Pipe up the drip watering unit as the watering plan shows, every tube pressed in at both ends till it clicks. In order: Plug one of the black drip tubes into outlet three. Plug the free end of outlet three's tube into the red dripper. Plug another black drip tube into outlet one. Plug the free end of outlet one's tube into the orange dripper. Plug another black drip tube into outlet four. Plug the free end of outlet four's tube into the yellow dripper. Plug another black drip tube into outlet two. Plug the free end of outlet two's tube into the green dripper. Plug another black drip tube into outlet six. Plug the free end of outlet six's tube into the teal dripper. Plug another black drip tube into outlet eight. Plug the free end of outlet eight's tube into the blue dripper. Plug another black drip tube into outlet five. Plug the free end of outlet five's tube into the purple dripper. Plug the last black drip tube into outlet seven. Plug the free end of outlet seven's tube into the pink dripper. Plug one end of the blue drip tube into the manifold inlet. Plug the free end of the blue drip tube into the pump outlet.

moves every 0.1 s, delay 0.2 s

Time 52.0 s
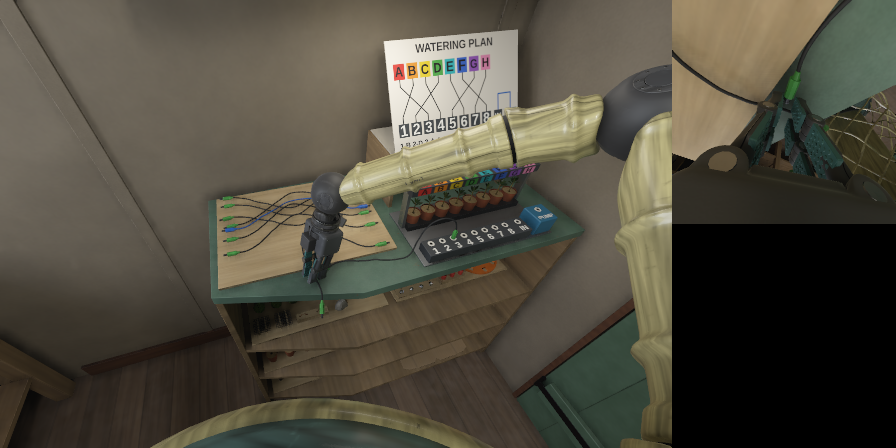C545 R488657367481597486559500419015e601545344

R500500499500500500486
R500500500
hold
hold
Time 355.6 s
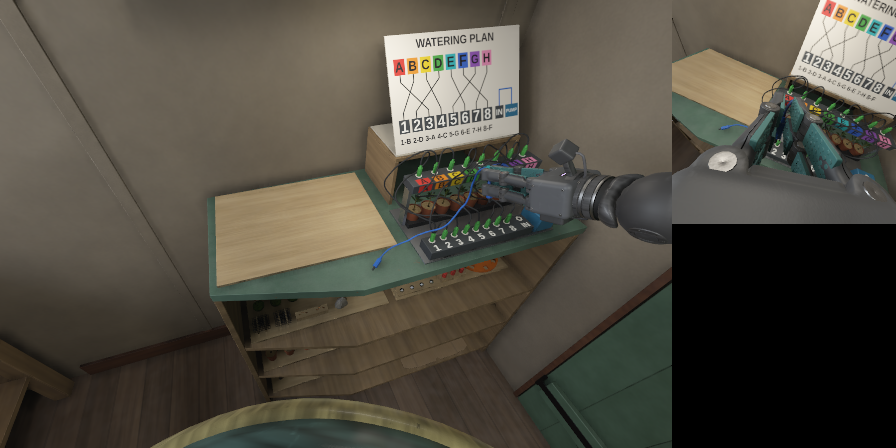C545 R579590368458539582589499546011e686570233

R538531518504510502500
R538532521505511501500
R536532522505512501500
R536531524504512501500
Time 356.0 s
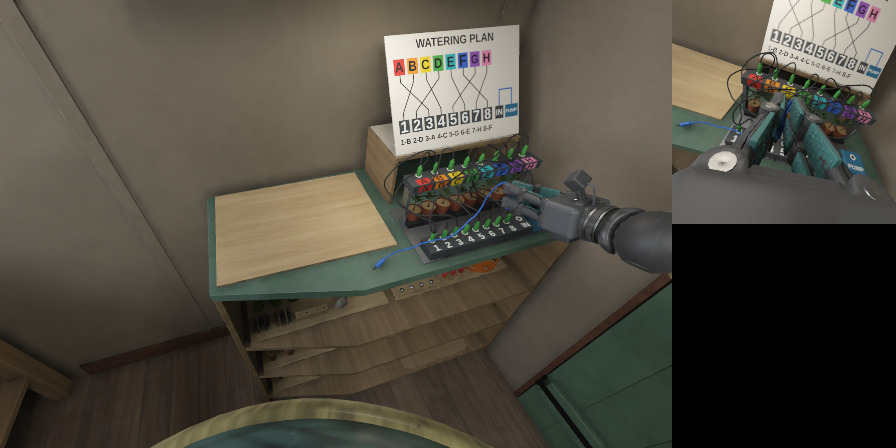C545 R597604376470532590595499532011e686576228

R535530525504512501500
R534531525505512501500
R533530524505512501500
R530527524506511500500e498518517
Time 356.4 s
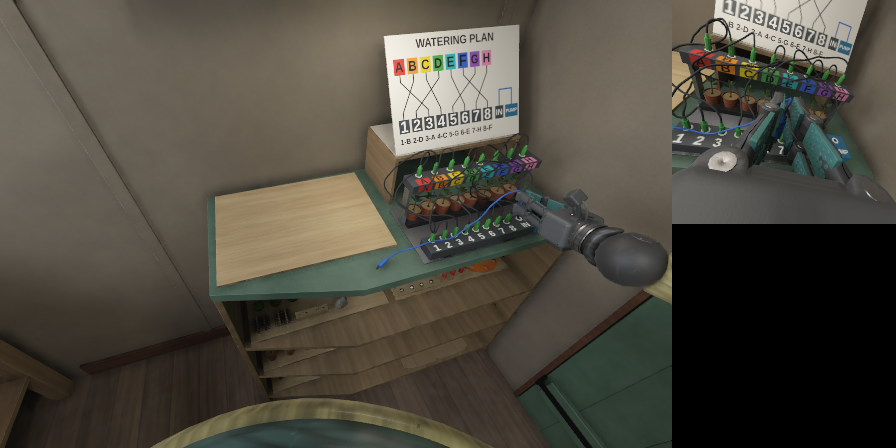C545 R613618387485526595599500516011e686581232

R525524524507510500500
R521522524509510500500
R516518524511509500500
R513515522511508500500
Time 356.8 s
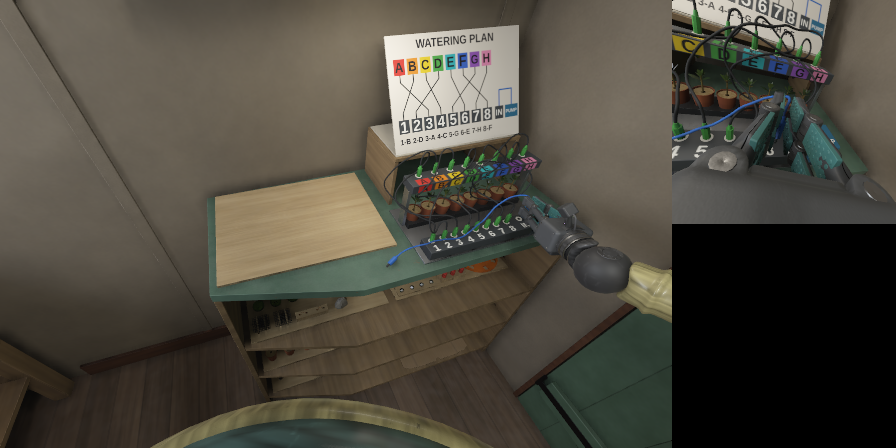C545 R626631398501514599600499499011e685589241

R510511518510506500500
R505507512507504500500
R502503507504503500500
R501501504502502500500
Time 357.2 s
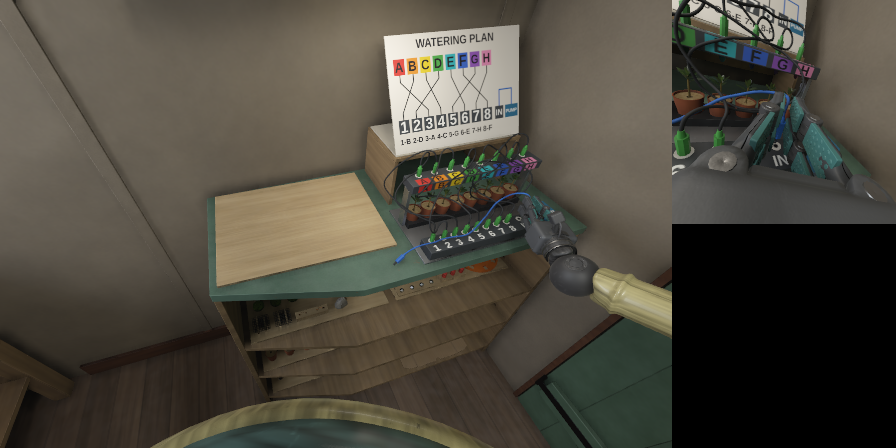C545 R630636405508502600600500492011e683596249

R500500502
hold
hold
hold
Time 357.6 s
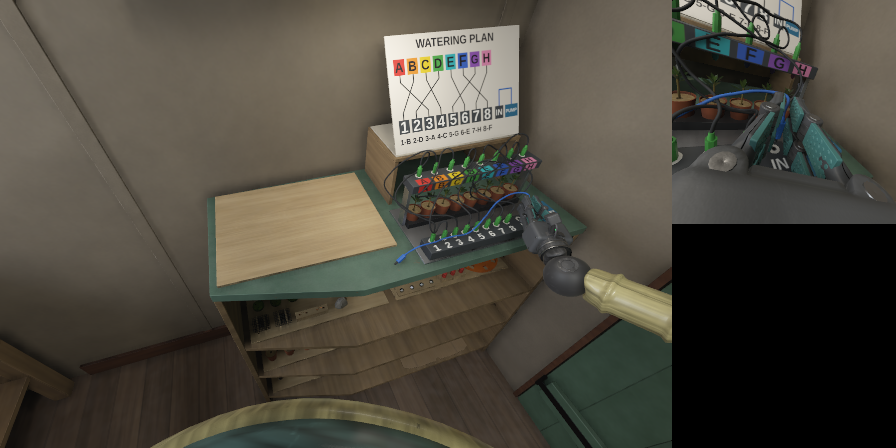C545 R630636406509500600600500491011e683597250

hold
hold
R498499500
hold
hold
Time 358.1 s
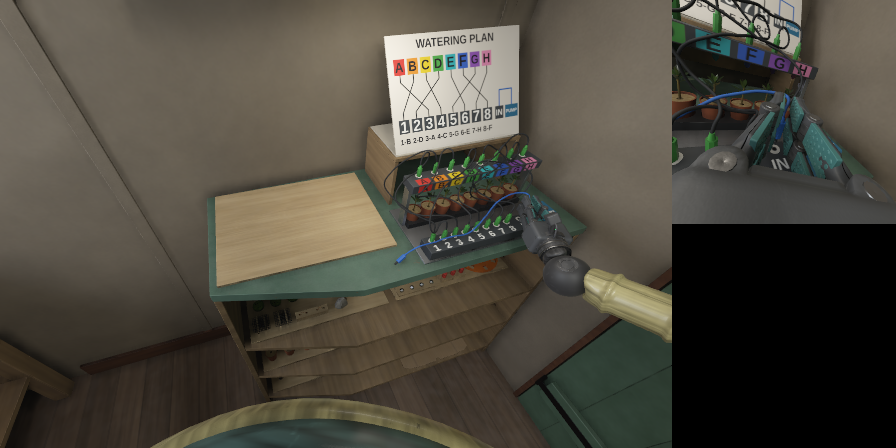C545 R630636406509500600600500491011e683597250

hold
hold
R501504501
R503507501501499500500
R502507501
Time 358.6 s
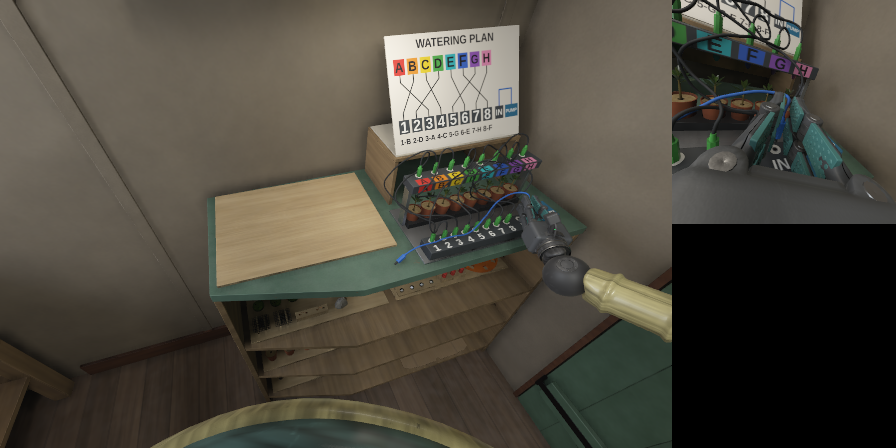C545 R630637406509500600600500491011e683597251

R501506500
R500506500
R499505500
R499506500
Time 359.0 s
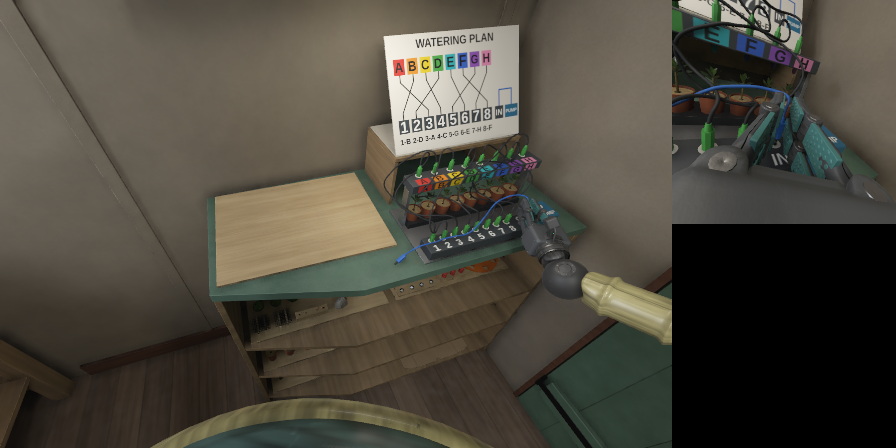C545 R631639406508500600600500492011e682598251

R499507500
R499508501
R500509501499500500500
R500510501
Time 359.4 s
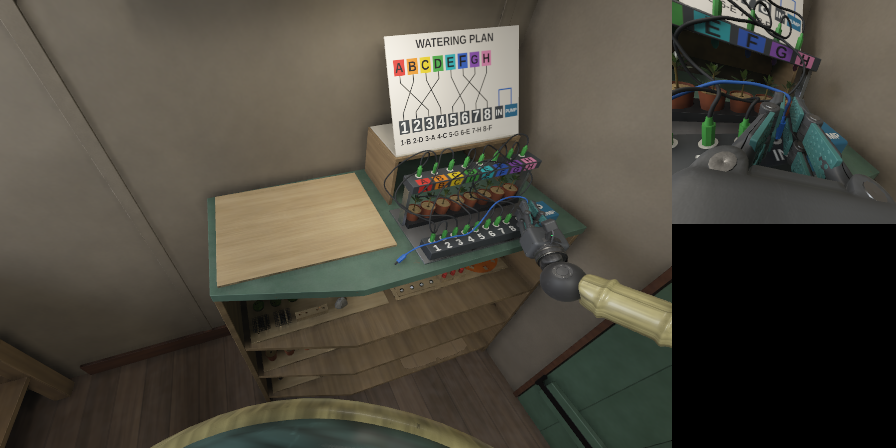C545 R631641407509499600600500491011e682599252

R500511501
hold
hold
R499502500
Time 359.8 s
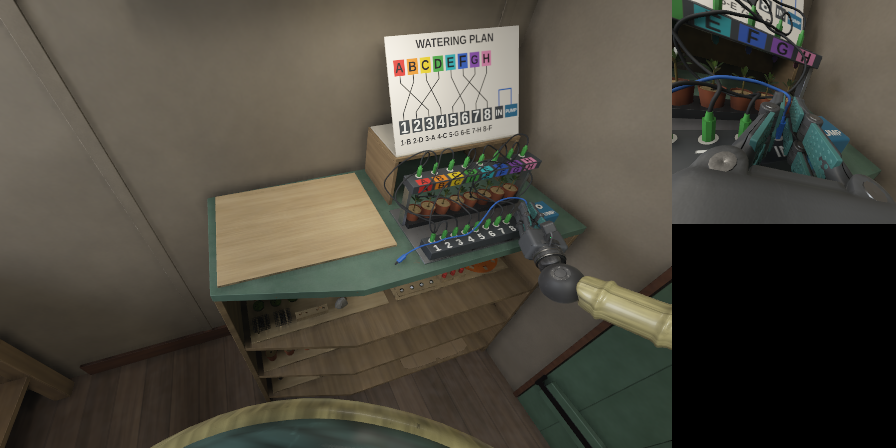C545 R631642407509498600600500491011e682600252

R498499500
R498498500
hold
hold
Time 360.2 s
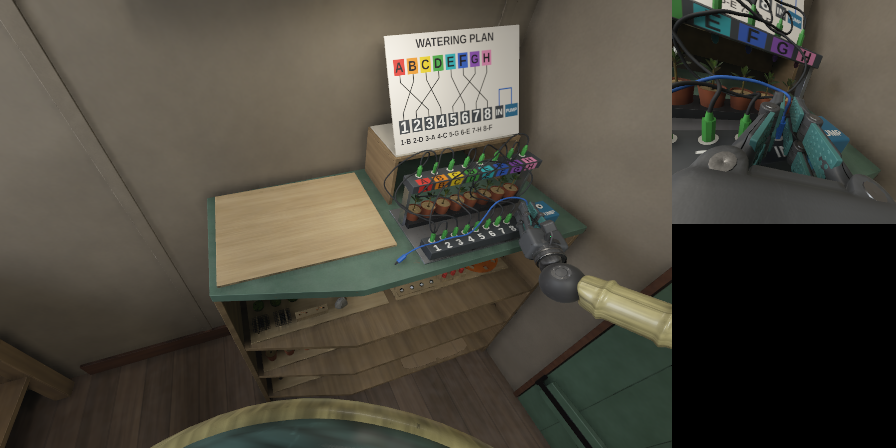C545 R631642406509500600600500491011e682599252

R498498499500500500511
R498499499
hold
hold
hold
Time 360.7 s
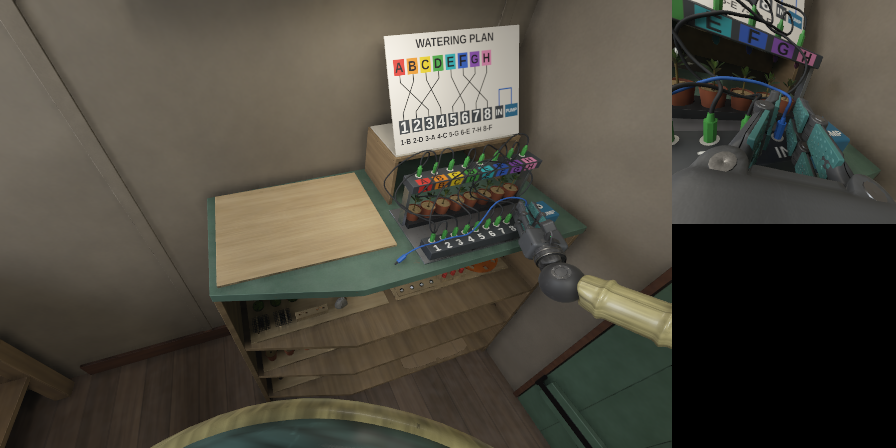C545 R630642406509500600600500491022e682599252

hold
hold
R498497485496502502500
R494495471492504504500
R484491469489505506500
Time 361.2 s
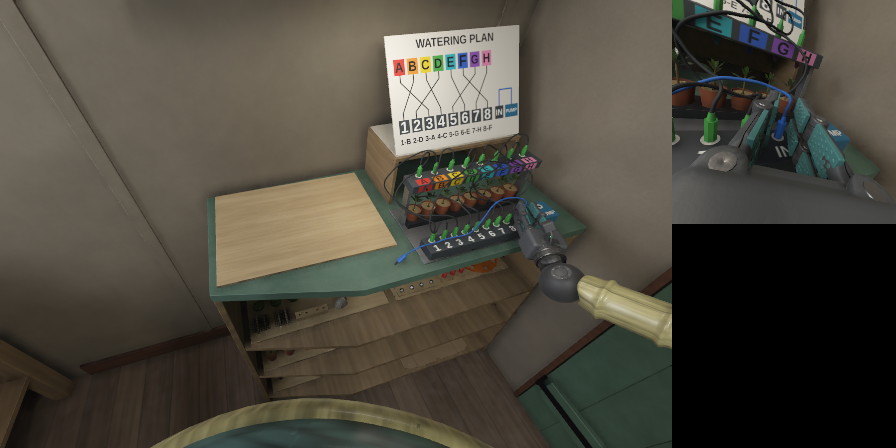C545 R630641401511504599599502489022e682598249

R474491475486506508500
R468491482484507509500
R466491485484507509500e498494515
R465490487484507508500
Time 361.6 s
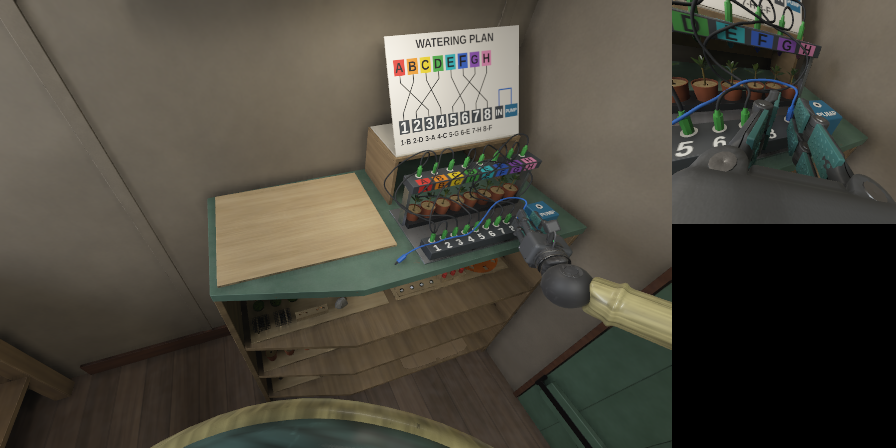C545 R621638392517523596598509480022e684592247

R463490488484507508500
R463490490484507508500
R463491490484507509500
R463490489484507509500
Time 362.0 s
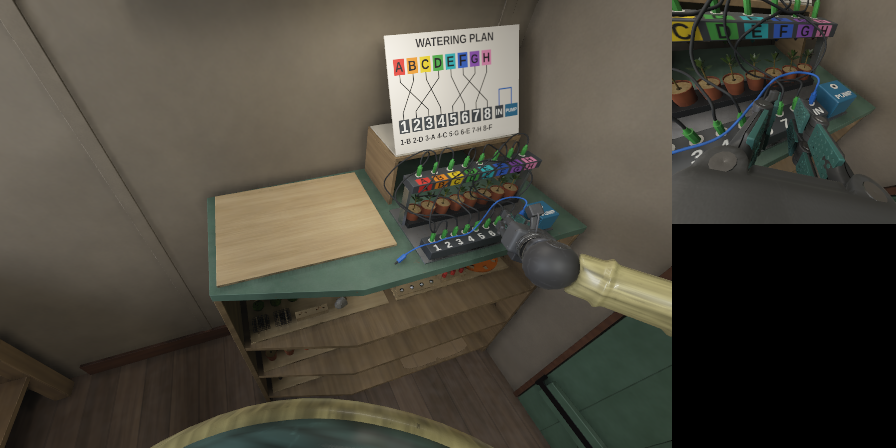C545 R606633387522546586593515468022e682589258

R463490489484507508500
R463490490483507508500
R463490490483507508500
R463489489484508509500e483492539
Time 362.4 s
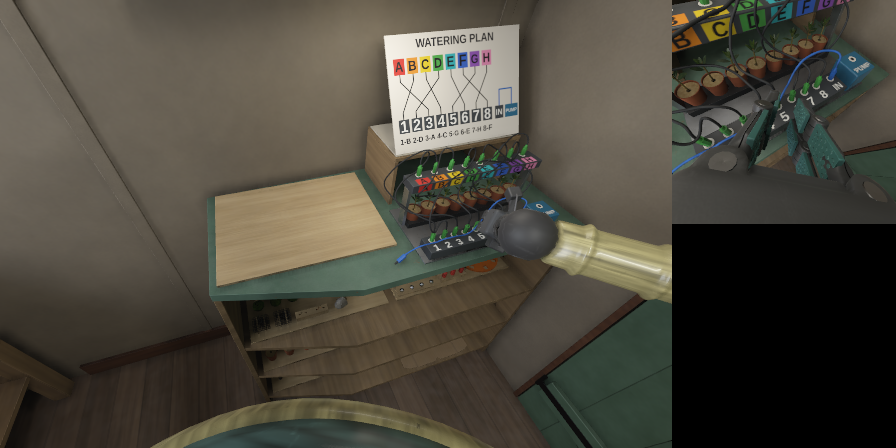C545 R589629381523570568587517453022e677584274

R463491490484508509503e481495539
R463494492484507508500
R462496495484507508504
R462500498484507509500
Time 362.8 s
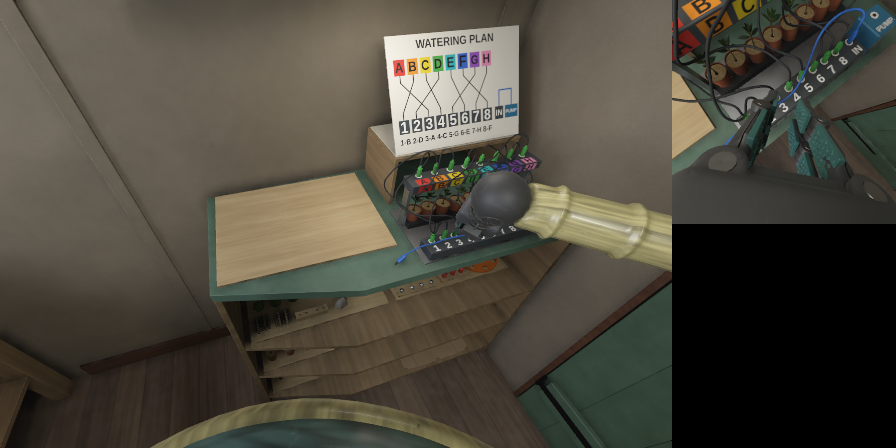C545 R573626377519586547579515440027e669581290

R463504501484507509508
R465510506484507508500e473508536
R466515510484507508506e474513533
R468520512485507509500e476516528
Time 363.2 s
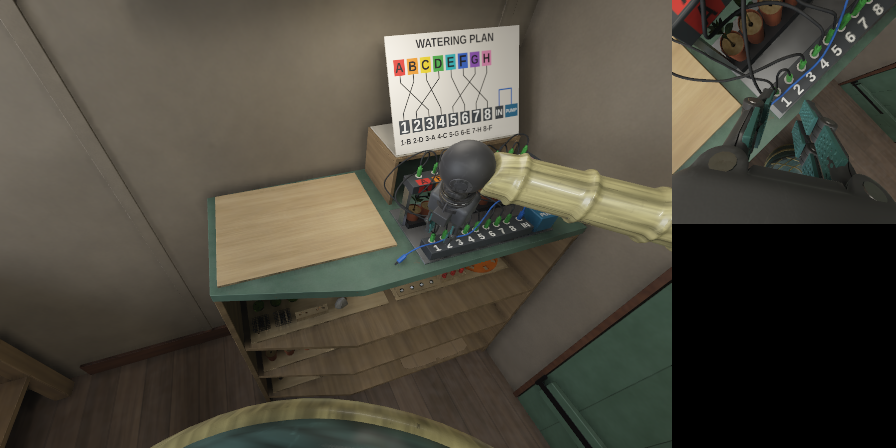C545 R560628378513596527571510430036e659581306

R473523511486507508500e477517524
R482527507489505506500
R491527504492503505500
R497521501495502503500
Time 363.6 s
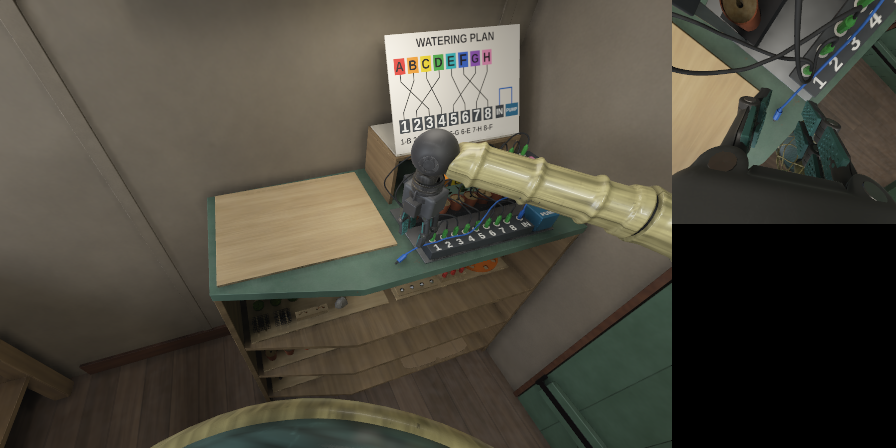C545 R549638382503600505563502422043e649588317

R499513499498501502500
R500506500
R500502500
hold
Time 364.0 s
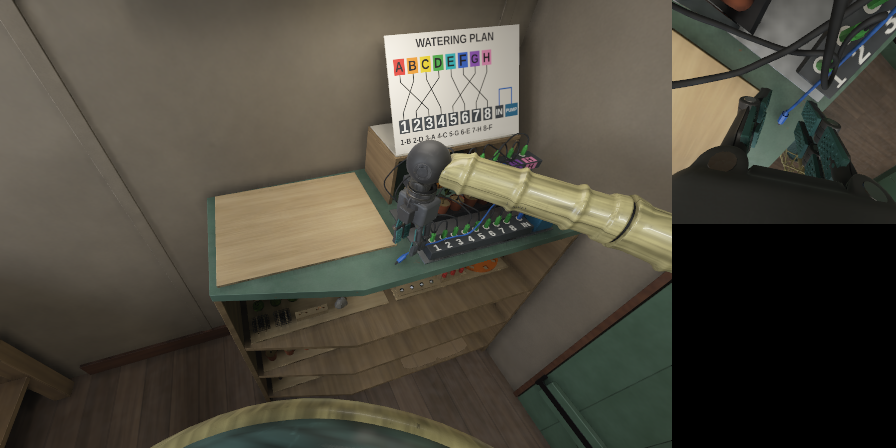C545 R548645383500600500561500421043e649591317

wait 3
R500500500
hold
hold
R500502498503502495500
R499504497506503491500
R498505497508503488500e490496510
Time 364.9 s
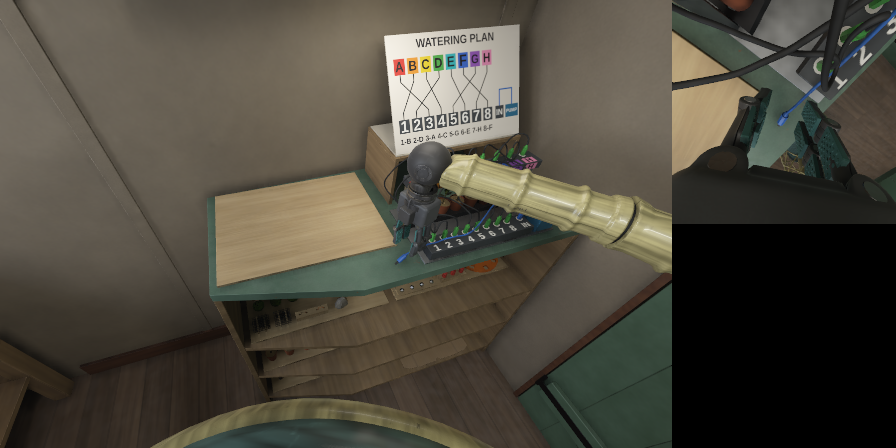C545 R548645382503600502561500420043e648591317

R499506496510504485500e488495512
R499506496510504485500e487493513
R498506496510504486500
R498508496508503488500e487487513
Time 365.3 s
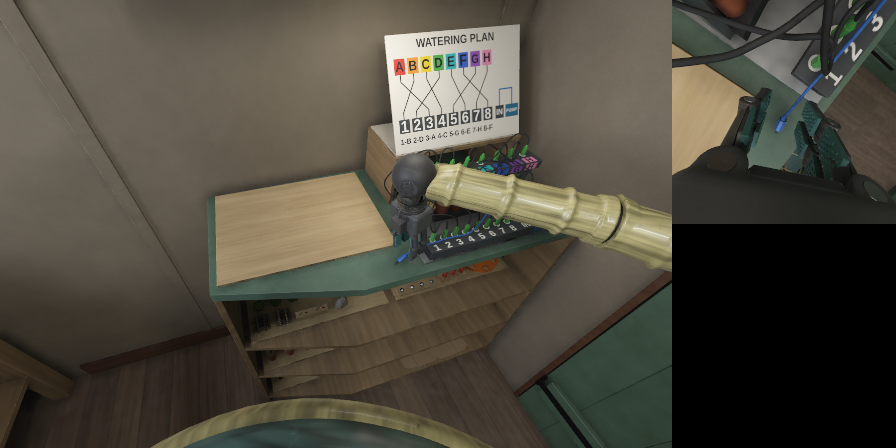C545 R548648381523596515556499417043e644589322

R499509497506502491500e487481512
R500508499e492487507
R499507500e496498503
R500505499e499505500
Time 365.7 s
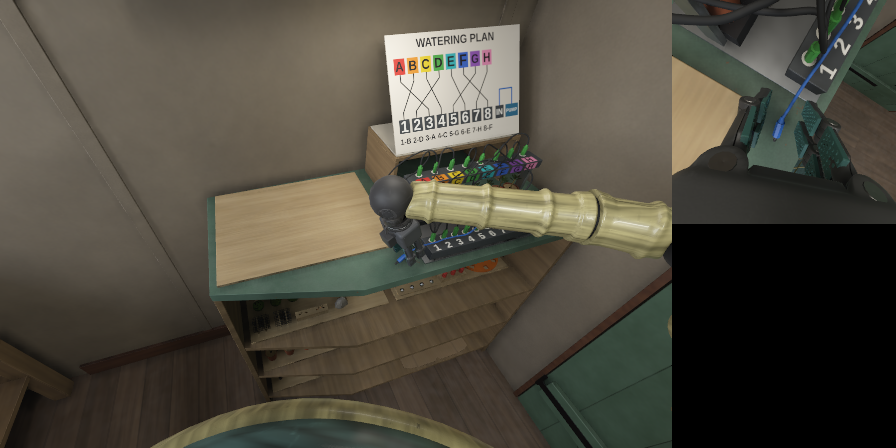C545 R548651380536591523553500415043e639583326

R500502500500500500500e500501500
Re500500500
R499501500500500500503
hold
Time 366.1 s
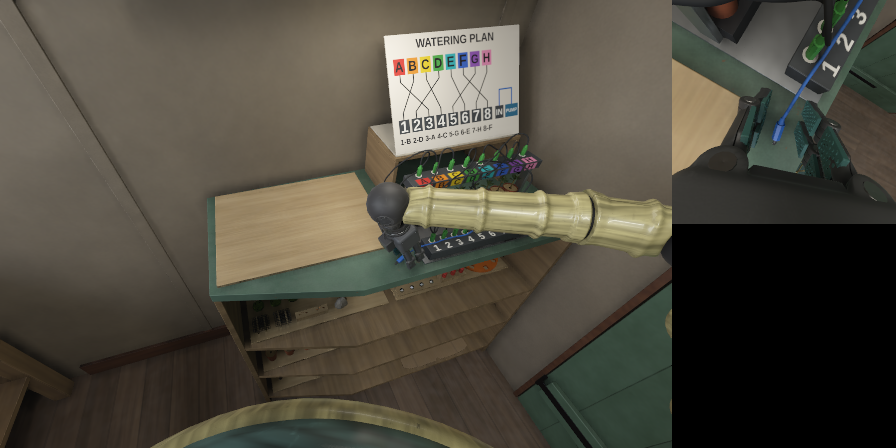C545 R548653380536591523553500415043e639584327

R500501500500500500460
R500501500500500500490
R500501500500500500490
R500502500500500499474
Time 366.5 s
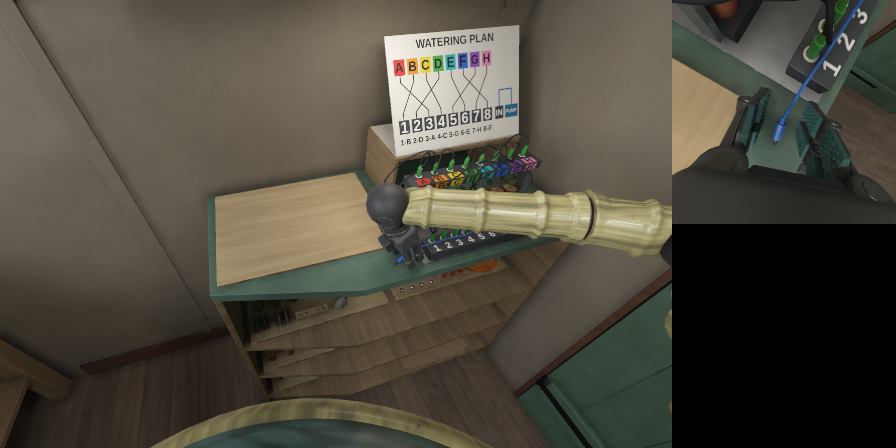C545 R547653380536591523553500415036e639584326

hold
R500502500500500500500
hold
hold
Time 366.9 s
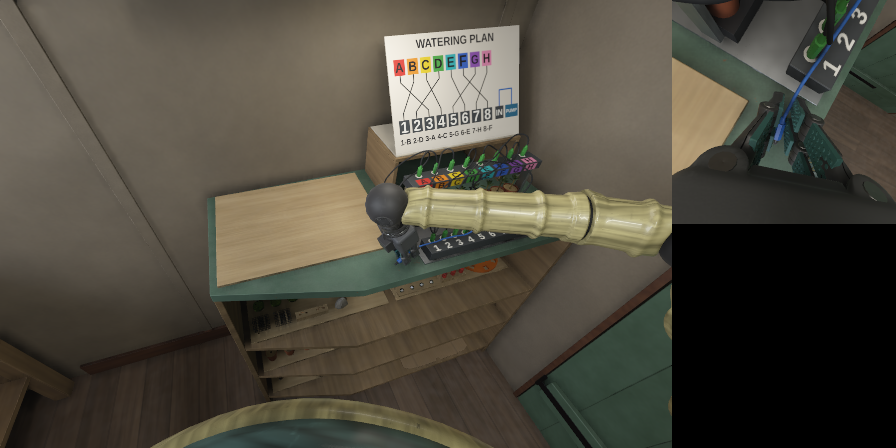C545 R547653380536591522553500415010e639584327

hold
hold
R500485497502499498500
R502469495504497497500
R506456491507494496500e507453493
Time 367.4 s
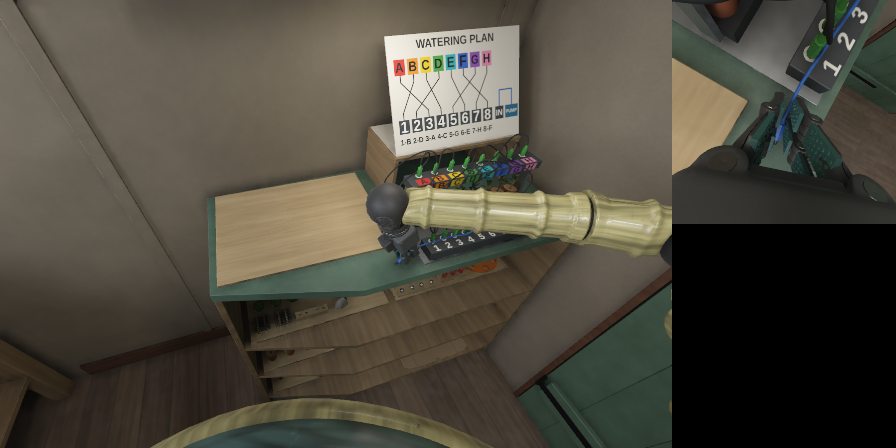C545 R547649379537590525554501416010e639583326

R513453487509493495500e513449486
R523455488511492493500e522463477
R533464492511492492500
R543476501512491491500
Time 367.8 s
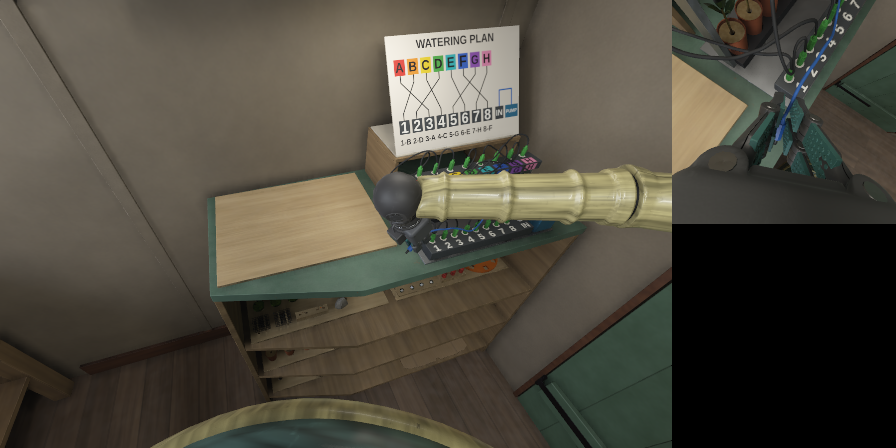C545 R556630374540581542564508424010e645565320

R548487509512491491500
R550494515512492491500
R551498519513492491500
R551500519513491491500
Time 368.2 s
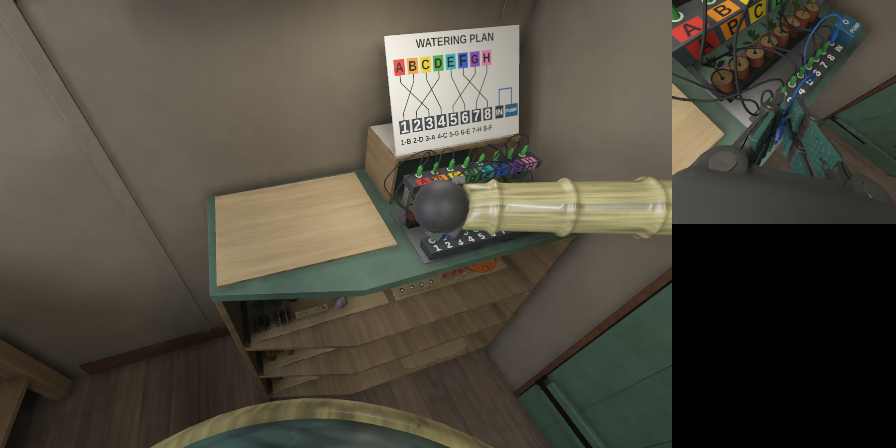C545 R574625378543568559573511433010e659560304

R550500519513491491500
R550499519513492491500e528514455
R551499519512492491500
R551500519512491491500
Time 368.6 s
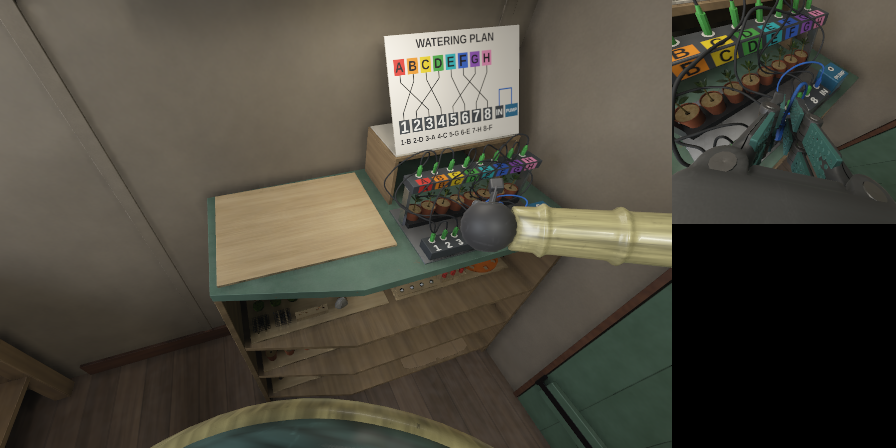C545 R596624386543550575583512445010e671564285

R551500519513491491500
R550500519513491491500
R550500519513491491500
R548501519512492491500
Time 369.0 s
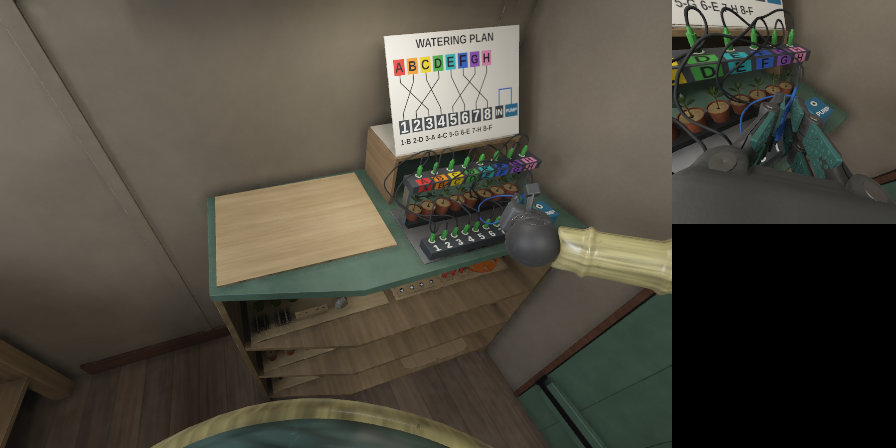C545 R618624395538530588590510458010e679570266

R545501519511492492500
R539503521510493493500
R532506522509494494500
R522509524507495495500
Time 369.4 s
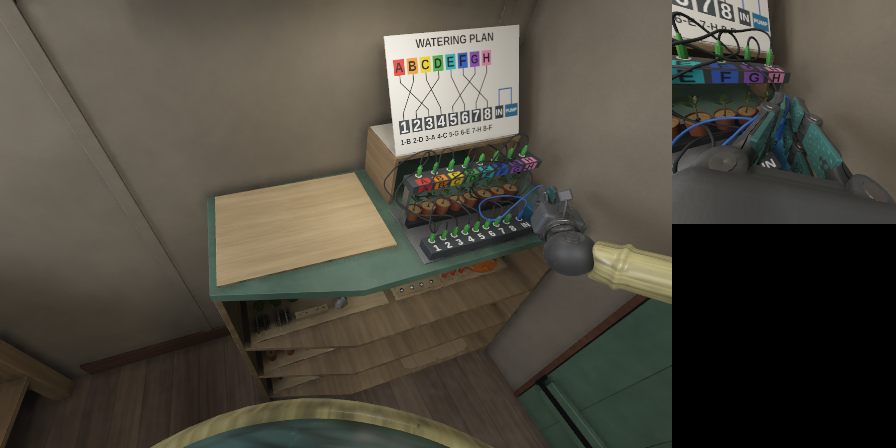C545 R637625403530510595595504470010e683575256

R513511524505497496500
R505509519503498497500
R501505512502499499500
R500502505
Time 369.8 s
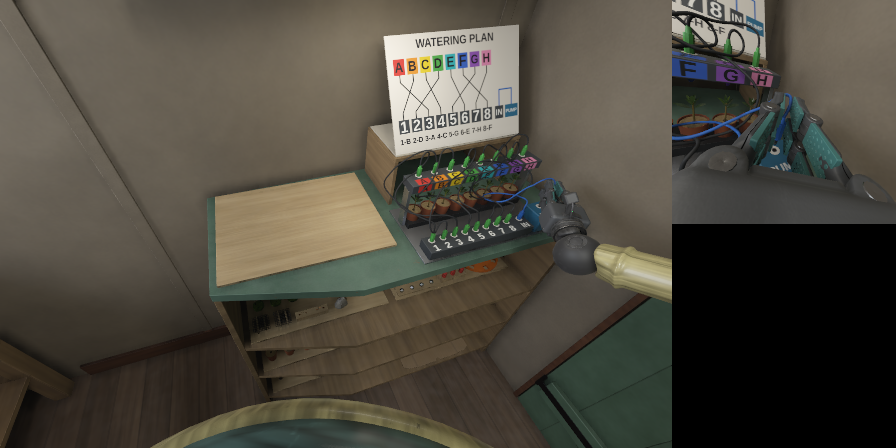C545 R644629413524501597597500476010e681578260

R500501502
hold
hold
hold
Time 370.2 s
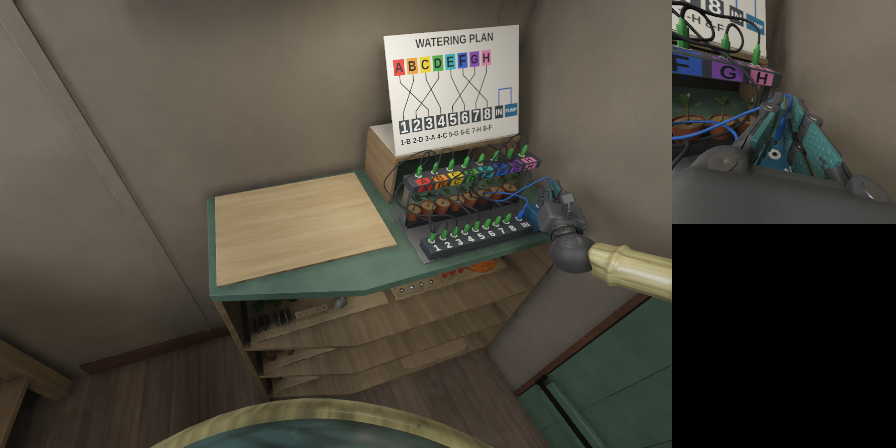C545 R644629414524500597597501476010e681578262

hold
R500502499500500499500
R501505499
R502506499
R501506499
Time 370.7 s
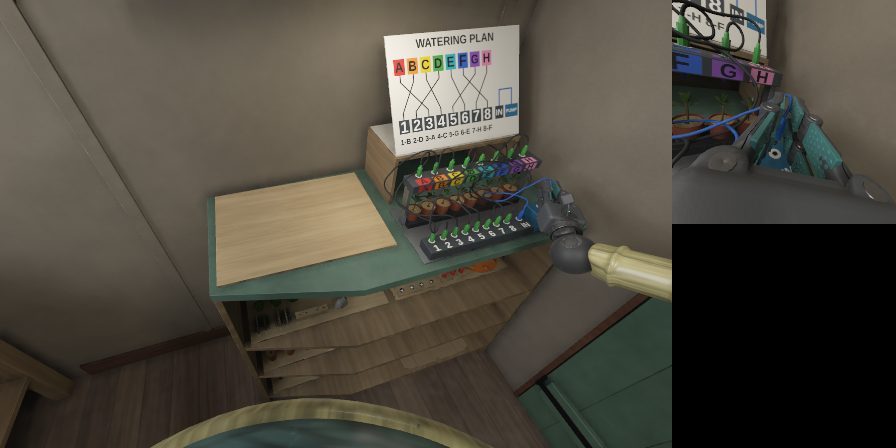C545 R645631414524500597597500476010e681578262

R500506499
R499505500
R499505500
R499505500
